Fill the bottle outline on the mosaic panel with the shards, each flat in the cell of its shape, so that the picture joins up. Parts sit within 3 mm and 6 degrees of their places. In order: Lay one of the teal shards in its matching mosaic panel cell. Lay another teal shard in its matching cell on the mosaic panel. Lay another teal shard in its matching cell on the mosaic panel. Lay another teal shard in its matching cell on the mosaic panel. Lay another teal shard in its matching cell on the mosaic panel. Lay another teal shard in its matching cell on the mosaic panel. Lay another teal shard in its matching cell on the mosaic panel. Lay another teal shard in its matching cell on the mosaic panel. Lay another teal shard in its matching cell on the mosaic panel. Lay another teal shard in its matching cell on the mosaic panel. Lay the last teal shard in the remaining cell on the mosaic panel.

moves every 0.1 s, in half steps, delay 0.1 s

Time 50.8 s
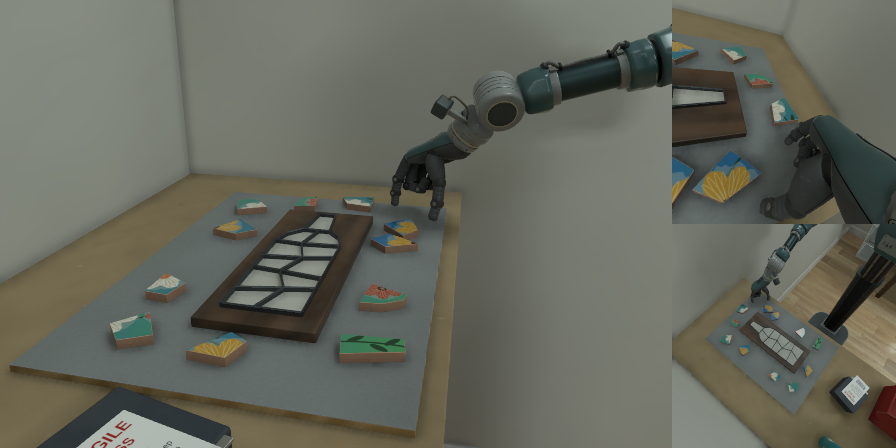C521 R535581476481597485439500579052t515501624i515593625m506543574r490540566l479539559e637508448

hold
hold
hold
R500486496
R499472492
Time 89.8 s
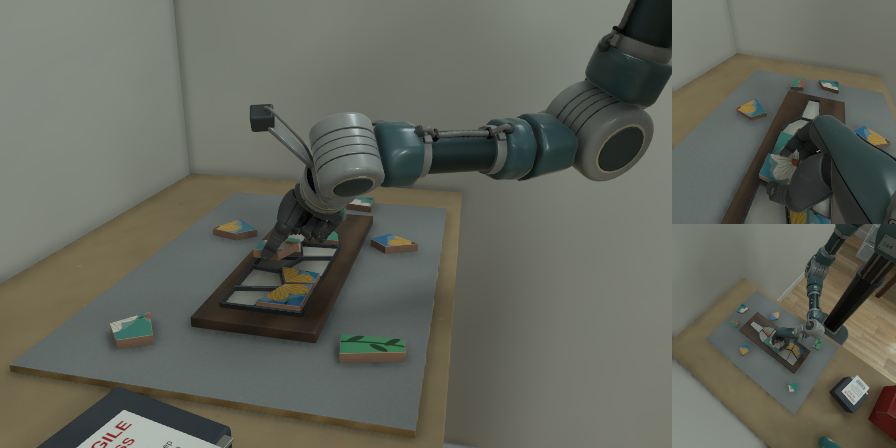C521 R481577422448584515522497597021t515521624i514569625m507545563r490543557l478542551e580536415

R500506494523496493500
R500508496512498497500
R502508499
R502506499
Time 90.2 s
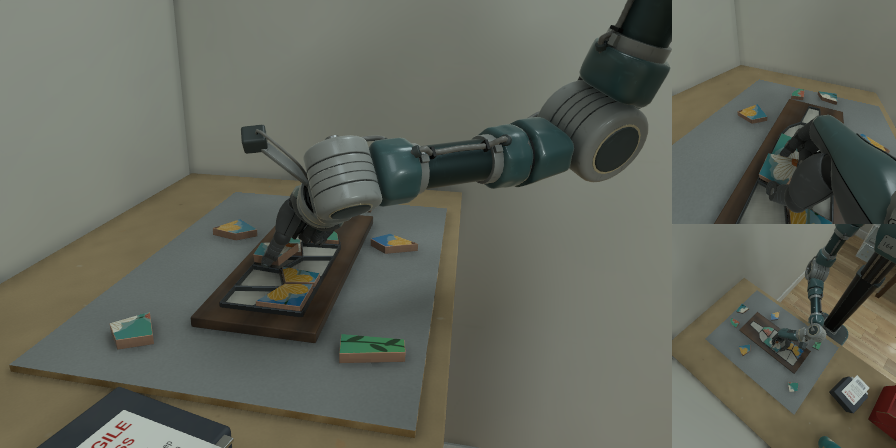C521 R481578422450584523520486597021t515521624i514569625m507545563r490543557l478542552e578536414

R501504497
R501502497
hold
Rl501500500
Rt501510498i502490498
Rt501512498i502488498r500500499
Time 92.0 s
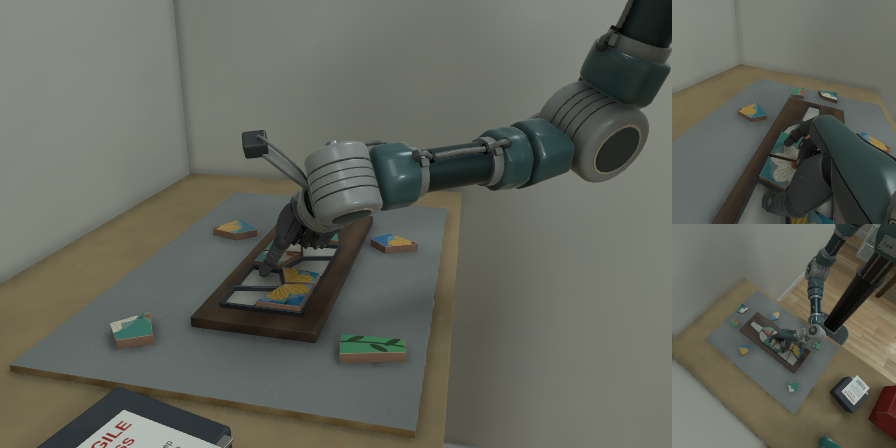C521 R481579422450584523520486597047t515506625i515593625m507543570r490542562l479540556e578536414

Rr500500502
Rm500500501r500500502l500500502
R501496497l500500502
R501490497r500499501
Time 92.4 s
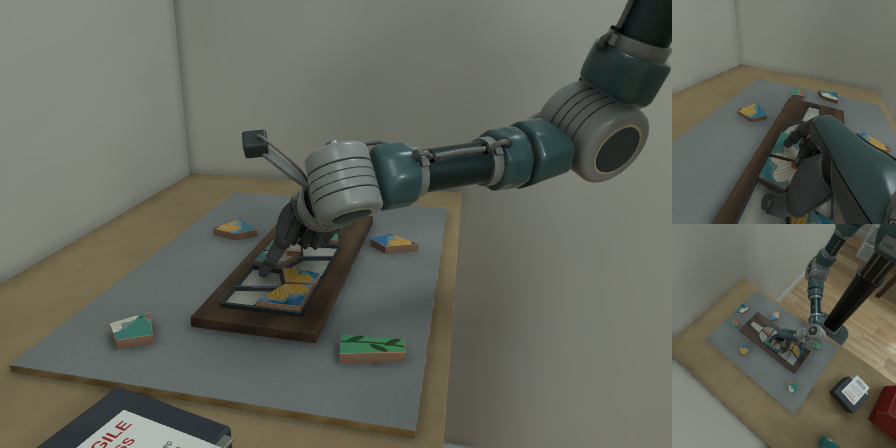C521 R481579422450584523520486597045t515505625i515589626m507543574r490542565l478540558e578536414

R502482499r500499501
R503476507l501499501
R505474522498500501500
R508478551496498502500e516492545
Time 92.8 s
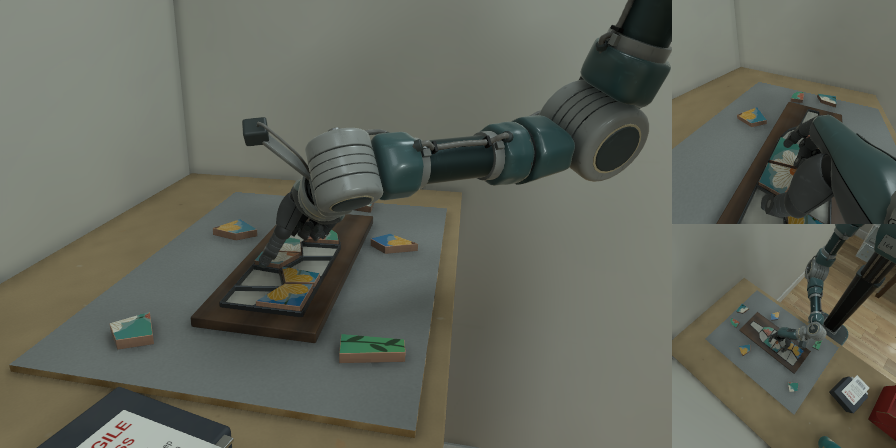C521 R481575424450584522520486597045t515505625i515589626m507543574r490541566l479539559e578536415

R510482582496494502500e527486565
R515486609496492502500e538480575
R517490621494492502500e542474580
R517496625493492503500e542468580
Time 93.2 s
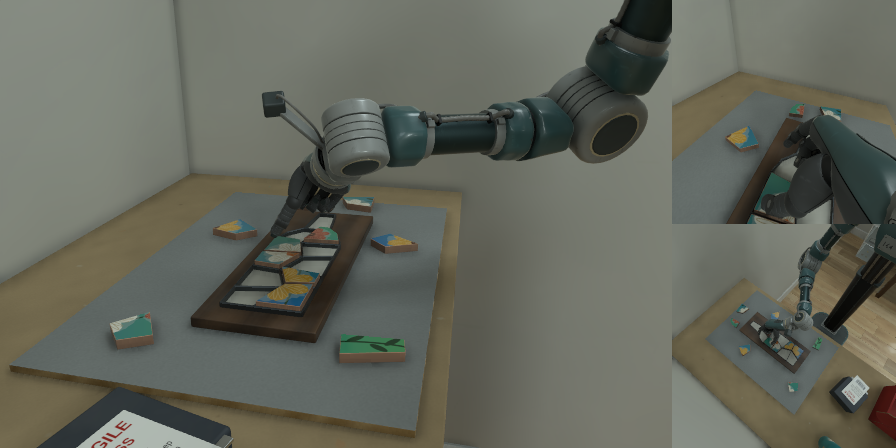C521 R484572442448584518516489598045t515506625i515589626m507543574r490541566l479539560e584533426

R516500628492490501500e538462575
R516504628494490500500e535460568
R516506628494492502500e528458562
R517512621494492502500e520462553
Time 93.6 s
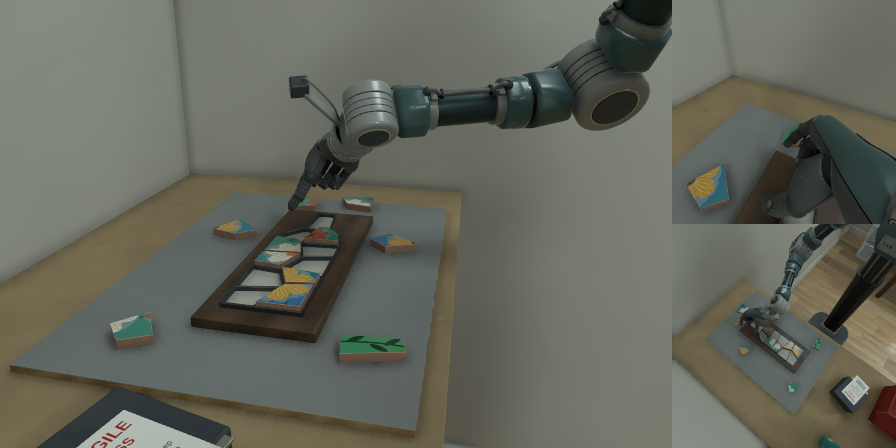C521 R487573473446584508509496600045t515506625i515589626m507543574r490541566l479539560e593523446

R515516611494492500500e511466543
R512518582e503476529
R508516551498498501500
R505514524498498501500
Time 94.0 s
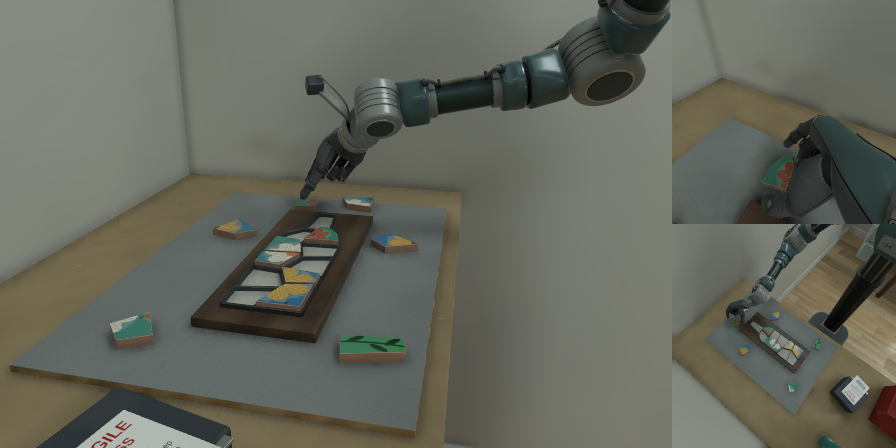C521 R489577491446584504505499600045t515506625i515589626m507543574r490541566l479539560e595519452

hold
hold
hold
hold
hold
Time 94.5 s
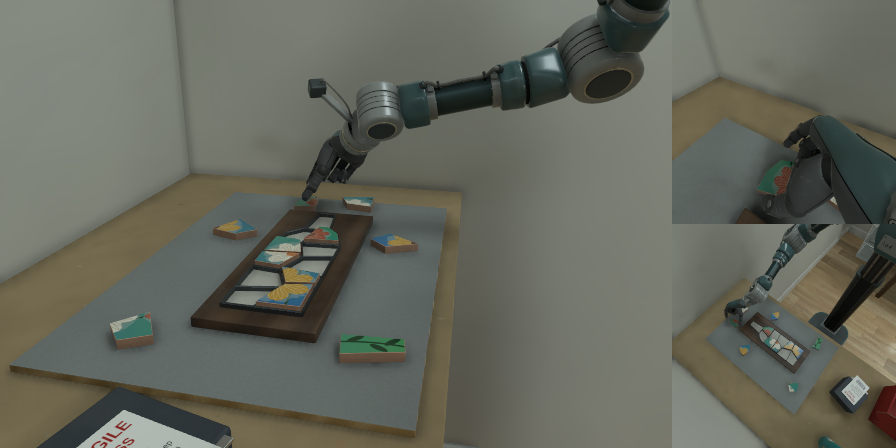C521 R490578493445584502504500600045t515506625i515589626m507543574r490541566l479539560e595518452

R501514497t500503500i500499500
R501526497t500504500i500498500
R502524495
R501512497t500503500i500498500
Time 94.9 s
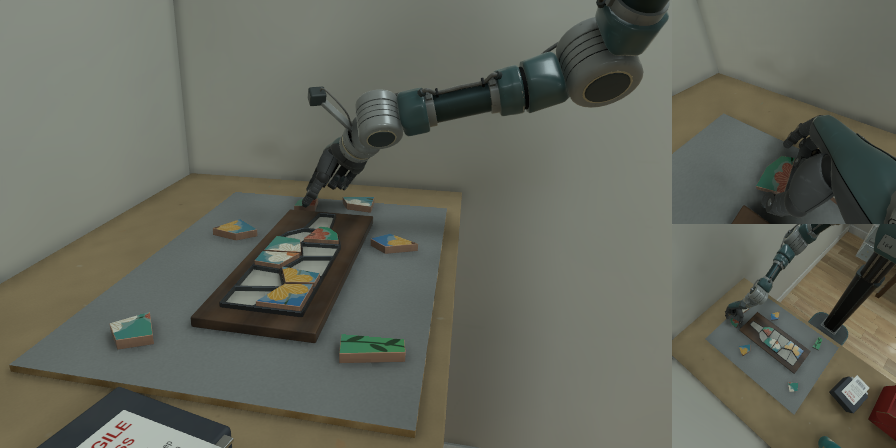C521 R490582492446584502504500600041t515509625i515587626m507543574r490541566l479539560e594519451

R501508497t500503500i500497500
R501508497t500503500
R501508497t500503500i500497500
R501506497t500503500i500497500
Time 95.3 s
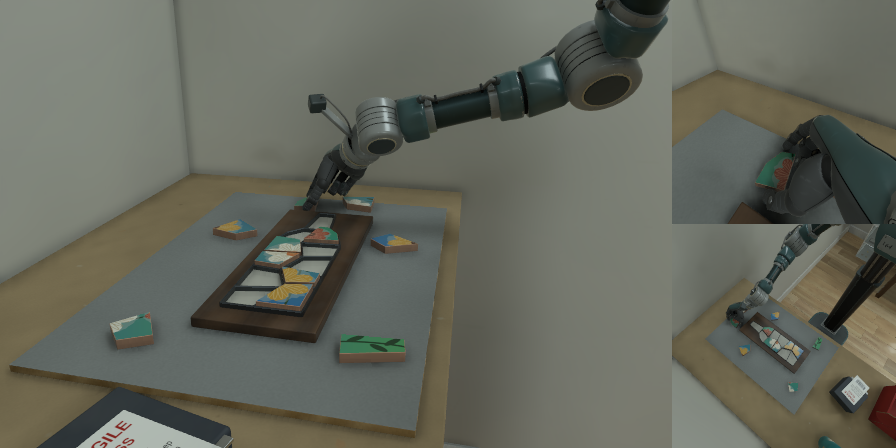C521 R490584492446584502504500600037t515512625i515584626m507543574r490541566l479539560e593520450

R501504497t500503500i500497500
R502504499t500503500i500497500
Rt500504500
R501502497i500496500
R501490493500502500500
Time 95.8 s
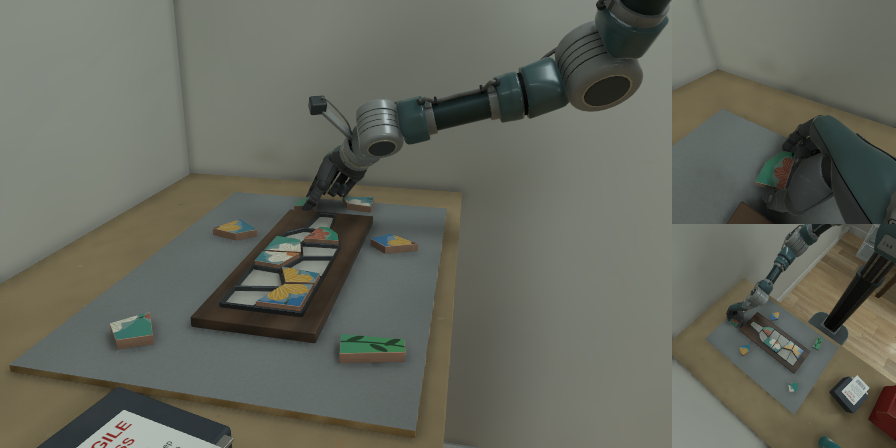C521 R490584492445584502504500600035t516513625i515583626m507543574r490541566l479539560e593520450

R502474484500504500500t499504500
R500456463500510500500t500504500i500495500
R501452435500516500500t500504500i500500499e504510488
R498462406500522500500t500504500e491524469
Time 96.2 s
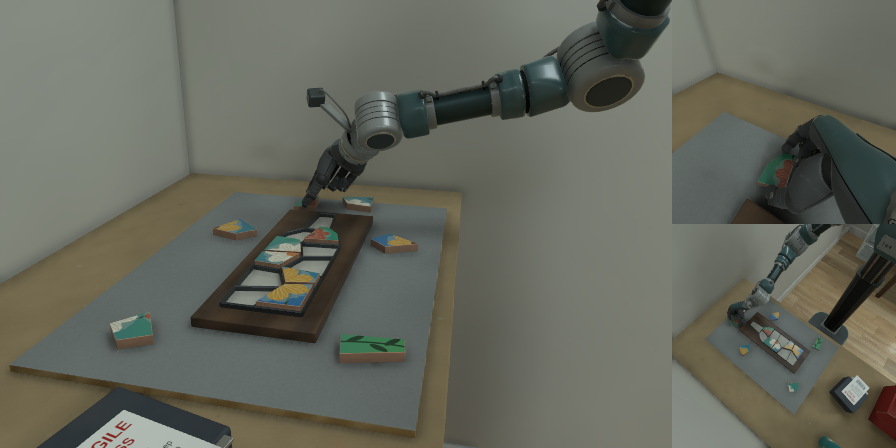C521 R490579487446584505509500600027t515518625i515577626m507543574r490541566l479539560e594521448

R497472389502526499500t500504500i500502500e479536450
R495484379500528500500t500504500e470542432
R495492379500528500500t500505500e463540426
R495502389500526500500t500505500e461534427
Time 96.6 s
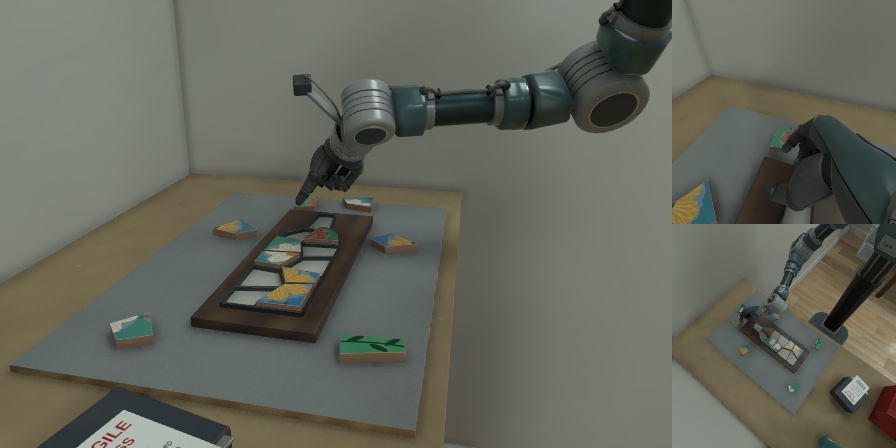C521 R489574468447584514526500597024t515522625i515579626m507543574r490541566l479539560e591527440

R498508406500522500500t500504500e464528435
R499514434500516500500t500504500
R500516459500508500500t500504500
R501510482500504500500t500504500
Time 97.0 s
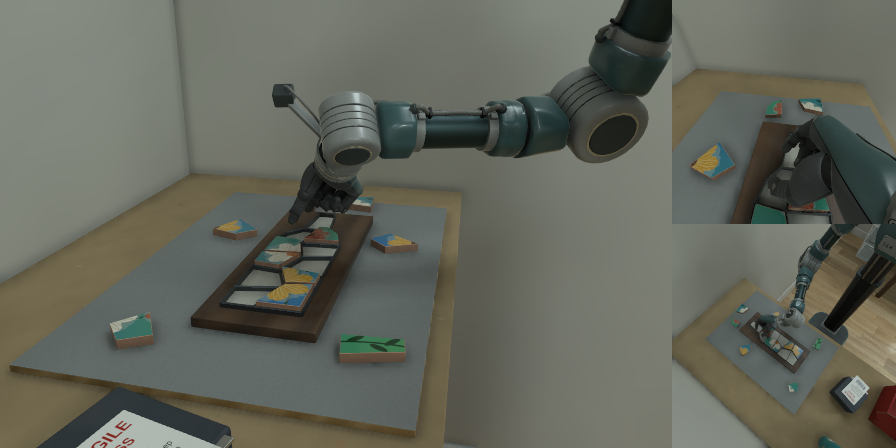C521 R488575448450584522541500591019t516527625i515579626m507543574r490541566l479539560e584533426

Rt499504500
Rt499504500
Rt500504500
Rt500493500i500494500
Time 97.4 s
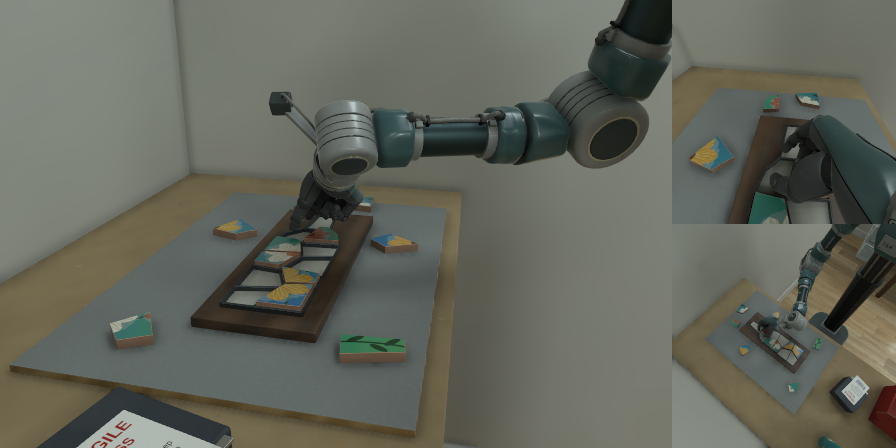C521 R489577447451584523542500591014t515532625i515579626m507543574r490541566l479539560e583534424

Rt500482500i500499500
Rt500477500i500506500
Rt500479500i500512500
hold
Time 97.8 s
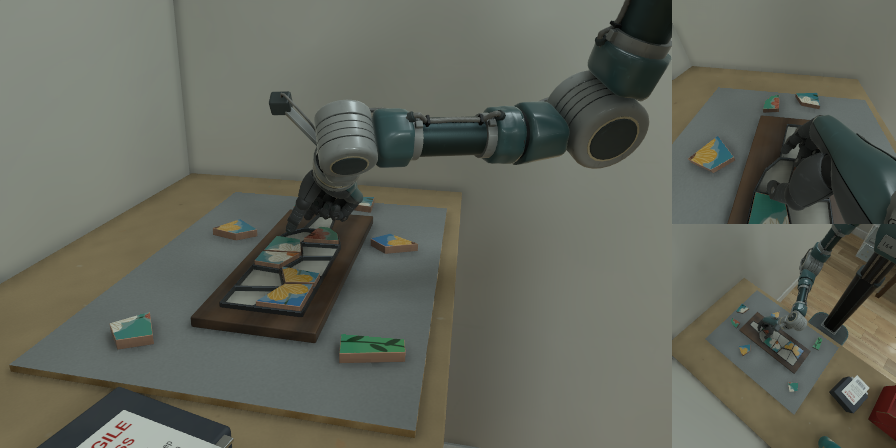C521 R488577447451584523542500591028t515518625i515579626m507543574r490541566l479539560e583534424

Rt500494499
hold
hold
R500488506500498500500
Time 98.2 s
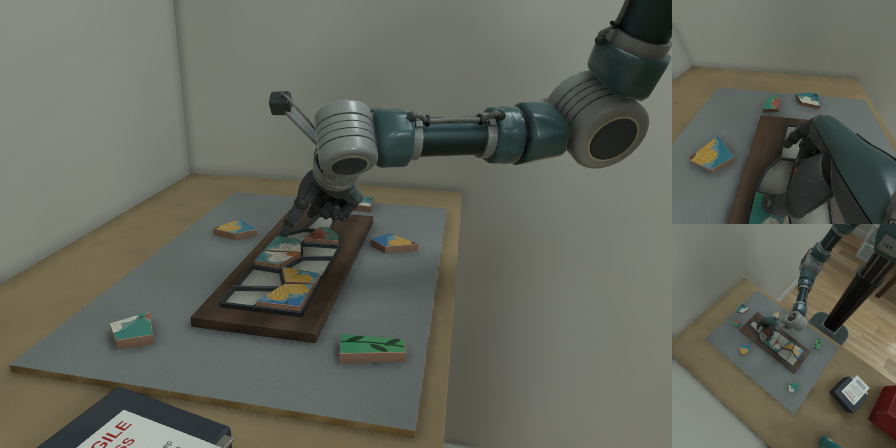C521 R488577447451584523542500591045t515506624i515588626m507543574r490541566l479539560e583534424

R501478517500496500500
R503476544500492500500
R504480568500486500500
R505488591500482500500e530470568
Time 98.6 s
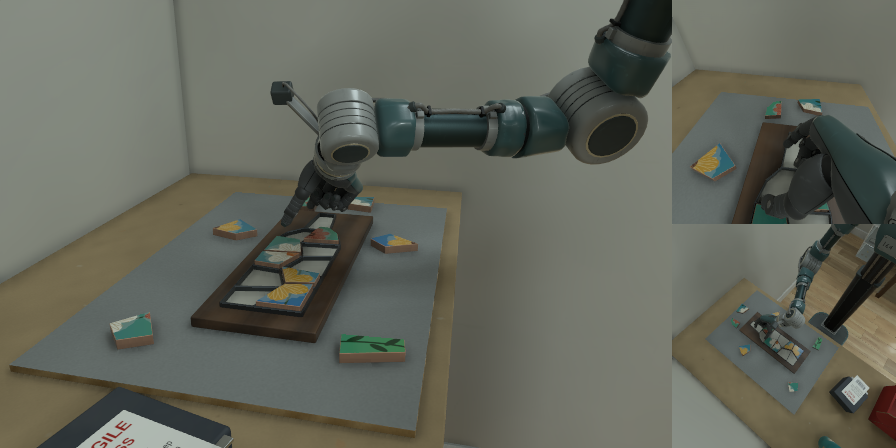C521 R488573453450584521538500592045t515505624i515588626m507543574r490541566l479539560e586532430

R507494605501478502500e532464573
R505502612501478502500e531462570
R506508608502478499500e524462559
R504512598502480499500e515466548
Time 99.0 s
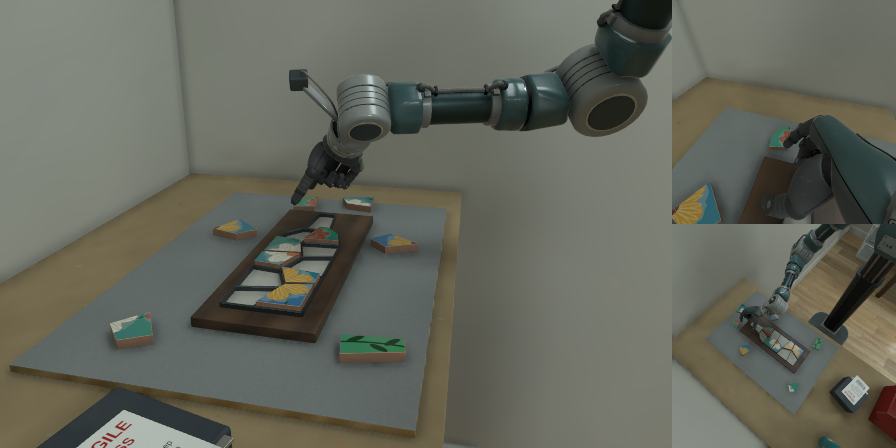C521 R489573476447584513524500597045t515505624i515588626m507543574r490541566l479539560e592524444

R505518580500484500500e509472537
R504520552501490502500
R503518529501494502500
R502510510
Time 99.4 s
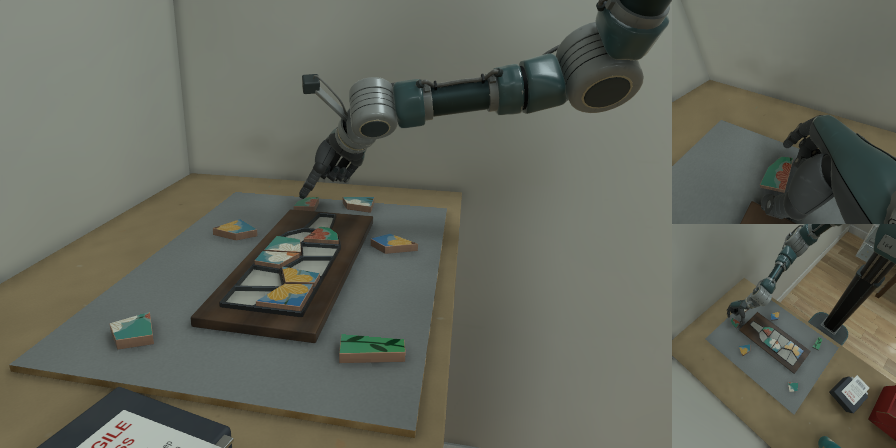C521 R490576490446584508514500599045t515505624i515588626m507543574r490541566l479539560e593520449

R501502502
hold
hold
R502500499
R502504499500498500500
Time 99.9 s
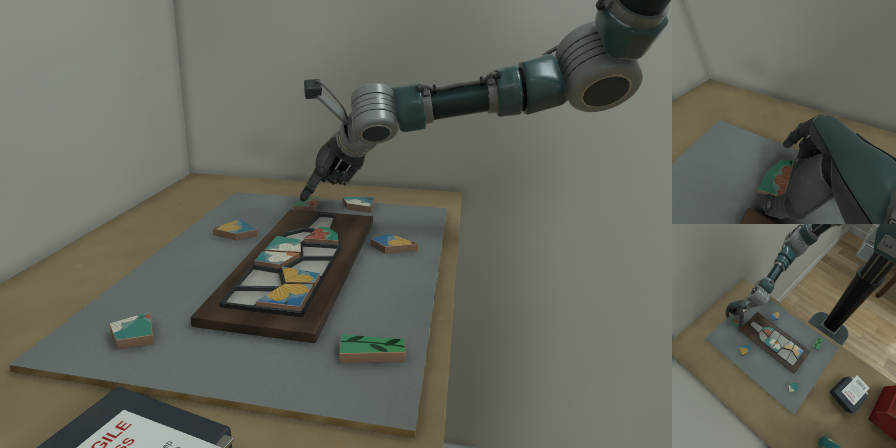C521 R490578492446584507513500599045t515505624i515588626m507543574r490541566l479539560e593520449

R501506497500496500500
R501508497500496500500
R501508497500496500500
R501508497
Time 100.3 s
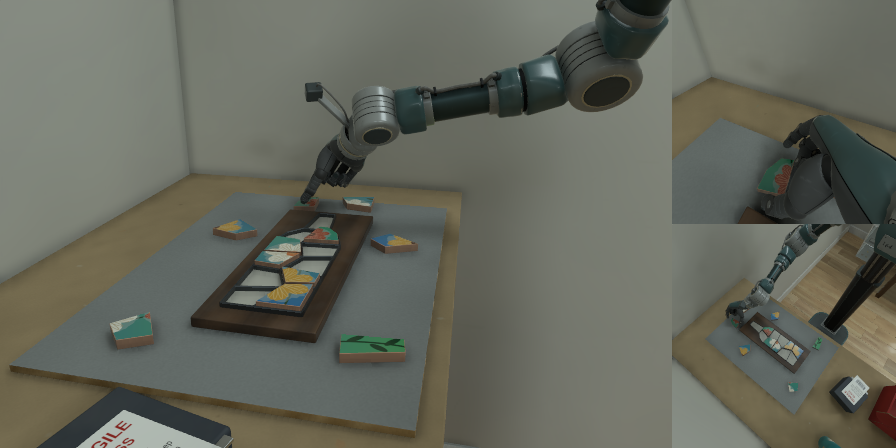C521 R490579492446584506511500599045t515505624i515588626m507543574r490541566l479539560e593520449

R501506497
R501506497
R502506499
R501508497
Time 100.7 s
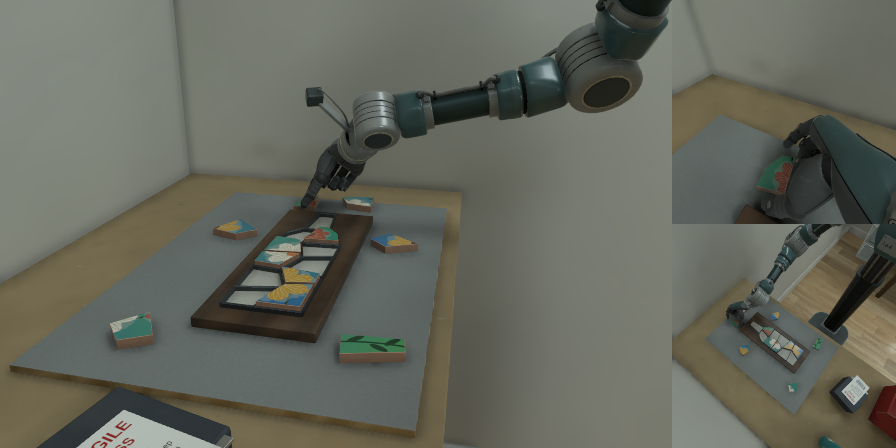C521 R490582492446584505510500600045t515505624i515588626m507543574r490541566l479539560e593521449

R501508497
R501508497
R501508497
R501508497
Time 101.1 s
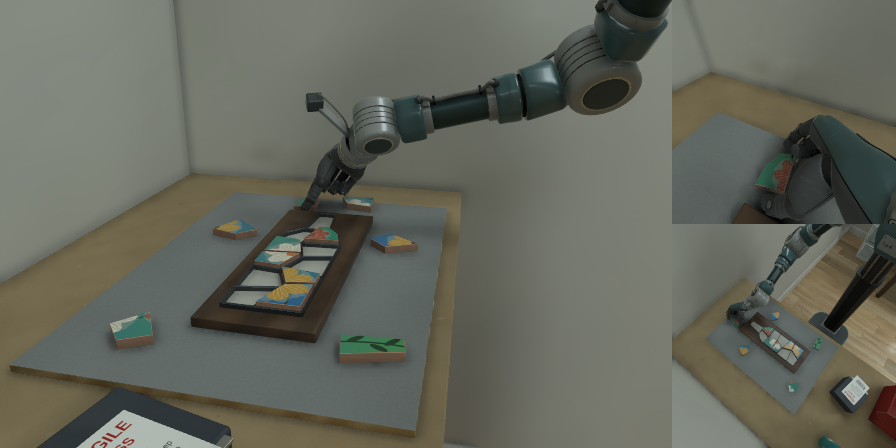C521 R490583492446584505510500600045t515505624i515588626m507543574r490541566l479539560e592521448

R501506497
R501506497
R501498497
hold
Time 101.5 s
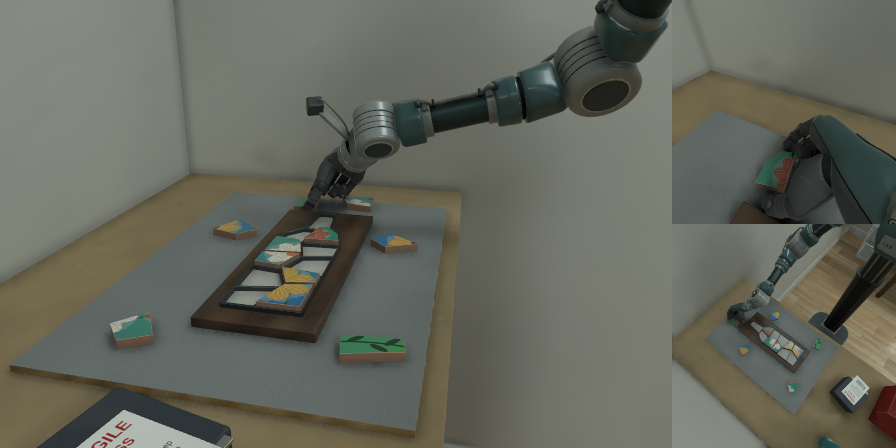C521 R490585492445584506510500600045t515505624i515588626m507543574r490541566l479539560e592522448

hold
R502498499
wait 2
R501496497500502500500t500507500i500497499
R503494497500504500500i500497500
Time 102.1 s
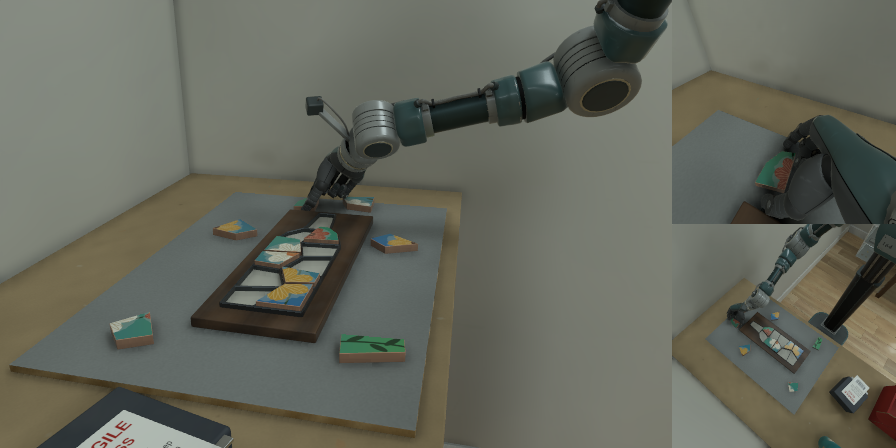C521 R490584492446584506510500600044t515506624i515587626m507543574r490541566l479539560e592522448

Rt500506500i500495500
R501498497500502500500t500504500i500494500
Rt500504500
R501502497i500495500
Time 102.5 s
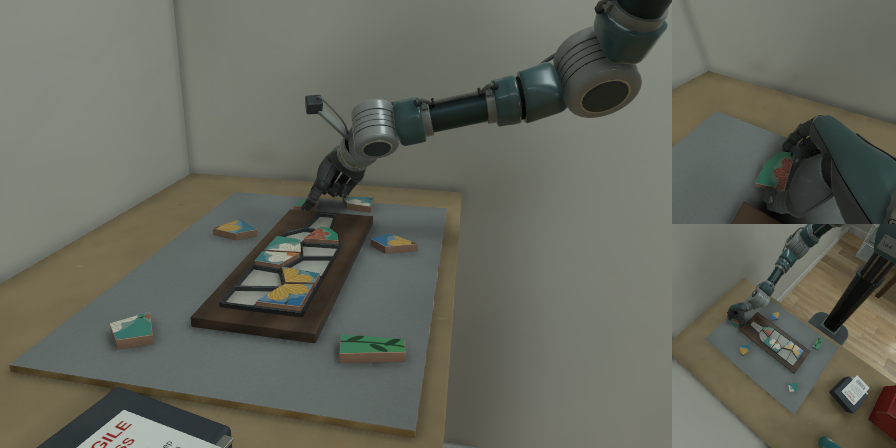C521 R490584492446584506512500599033t515513624i515581625m507543574r490541566l479539560e592522447

R502502499t500503500i500495500
R501502497t500500501i500499500
R501502497t500507499i500494499m500500499r500500499l500500499
R501500497t500514498i501487498m500500497r500500497l500500497
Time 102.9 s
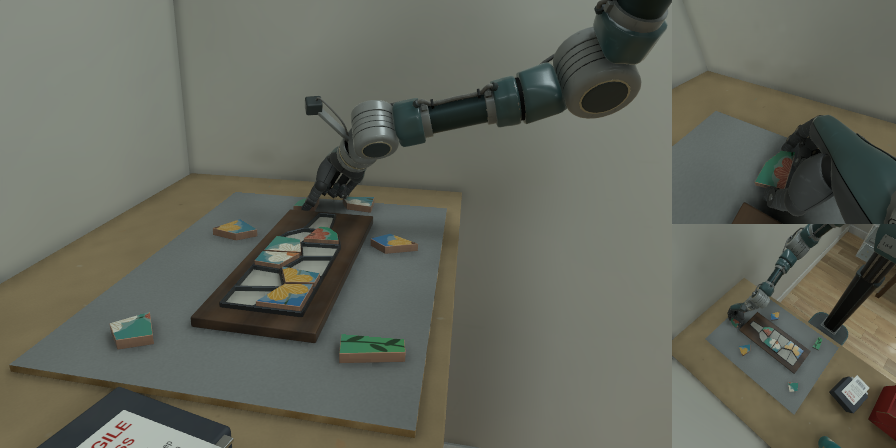C521 R490584492446584507512500599031t515515625i515578625m507543574r490541566l479539560e592522447

R500488494t500517497i501483497
R500470485500502500500m500500497r500500497l501500497
R500456463500508500500t501518497i502482497m500500497r500500497l501501497
R502454436502512499500m500500497
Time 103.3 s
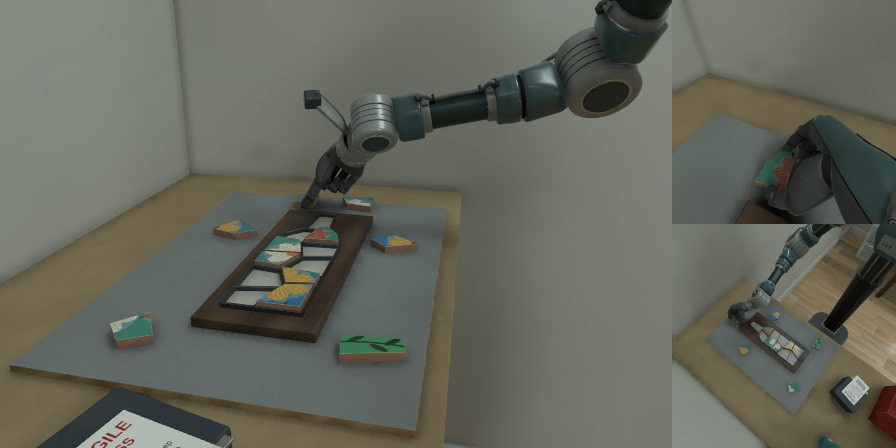C521 R490581490446584507513500599029t515516624i514577625m507543570r490540562l479539556e592522447

R499462408502516499500m500500497r500500497l500500498e493522468
R497472389500520500500m500500497l500500498e482530456
R496484380500524500500m500500497r499501497e473536440
R494494381500524500500e467536431
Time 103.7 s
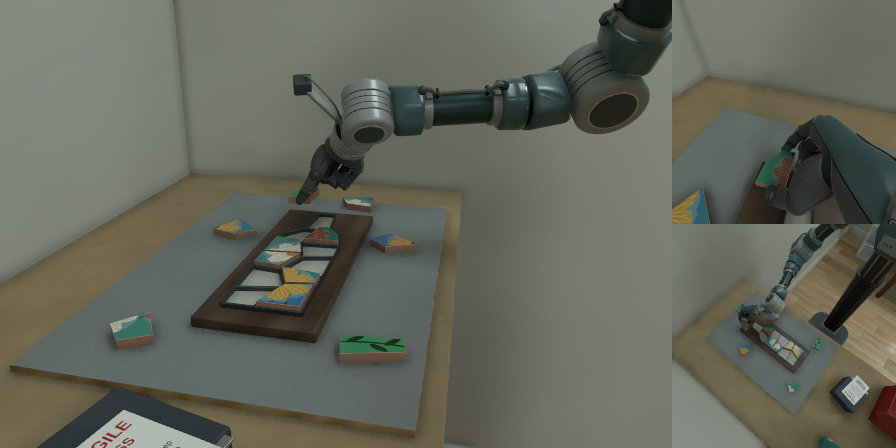C521 R490574470448584514526500597029t515516624i515577625m507543566r491540559l479540553e592526441

R494502392500520500500m500501498l500501499e466530434
R497508408500518500500e471522441
R499514435500512500500m500501498r500501499l500501499
R501516461500506500500
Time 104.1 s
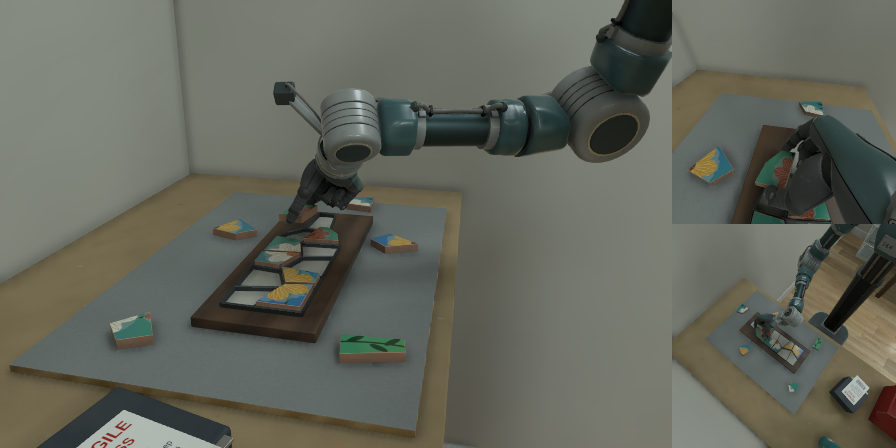C521 R489574450450584522540500592029t515516624i515577625m507544564r490541557l479541552e585533427

R501510482
R501504493r500501499l500501499
hold
hold
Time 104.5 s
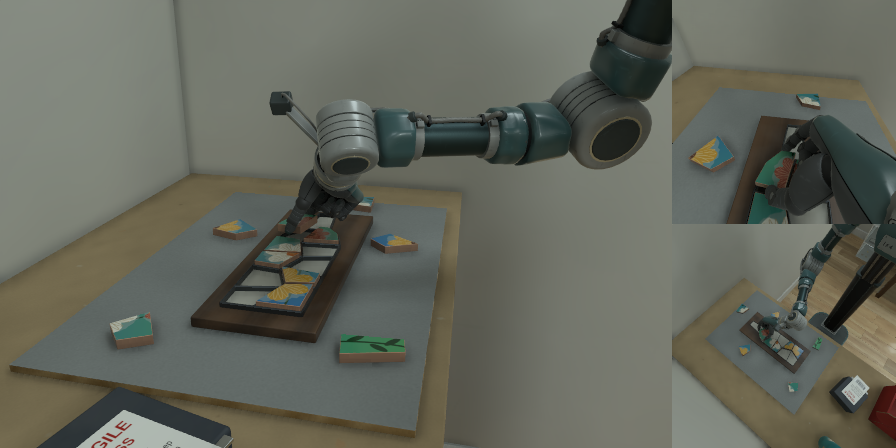C521 R489577447451584523541500591029t515516624i515577625m507545563r490543556l478542551e584534423

R500502500491500499500
R500506500486498497500
R500508500490498498500
R502508499
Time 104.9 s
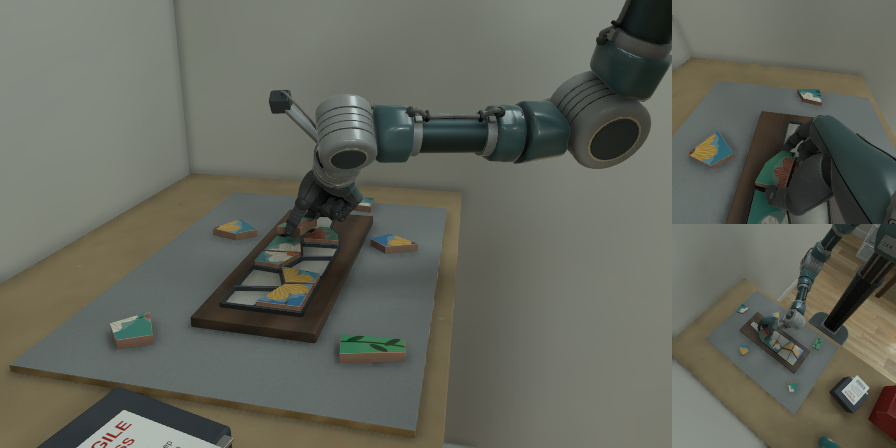C521 R488578447451586517541505591029t515516624i515577625m507545563r490543556l478542551e584534424

hold
R501502497
hold
hold
Rt500513498i501487498
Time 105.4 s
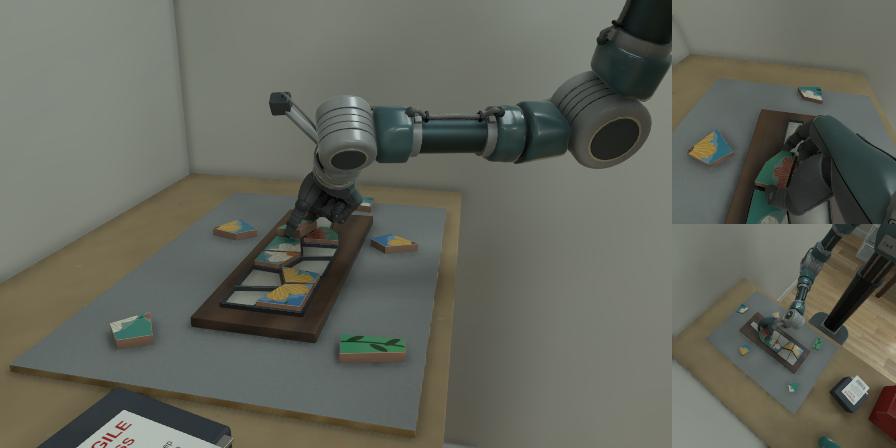C521 R488579447451586516541506591029t515516624i515577625m507545563r490543556l478542551e584534424

Rt500505500i500496500
Rt500499500i500501500
Ri500501500
Rt500498500i501501500
Rt499497500i500501500
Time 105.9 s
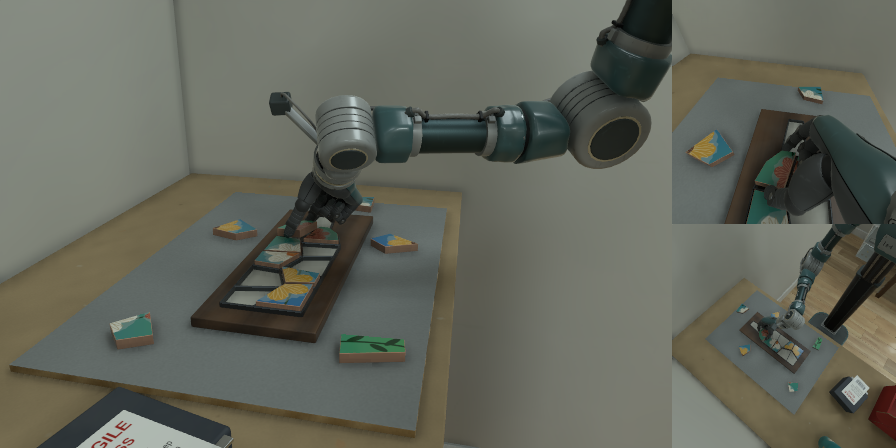C521 R488579447451586516541506591032t516515624i515579625m507545563r490543556l478542551e584534424

Rt499494500i500505500m500500502r500499501l500499501
Rt499489500i500509500m500499506r500497503
Rt498488500i500507500r500498506l501498505
Rt498490500m500500506l501499504
